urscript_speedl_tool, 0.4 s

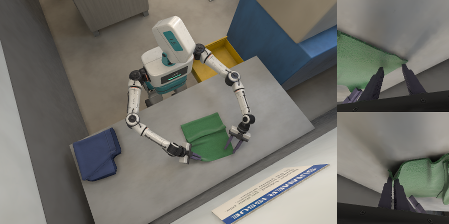R 179 1317 129, 69 71 -14, 19 0 98, 6. L 398 1326 186, -32 71 -63, 89 0 -45, 50. Base. Camera 2154, -2 94 33, 100 2 0

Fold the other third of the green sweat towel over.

speedl(in_tool([0.000, 0.000, 0.000, 0.00, 0.00, 0.00]), a=5) # right
rq_move(240) # right
speedl(in_tool([0.002, 0.000, 0.002, 0.00, 0.00, 0.00]), a=5) # left
rq_move(156) # left
set_base([0.000, 0.000, 0.000])
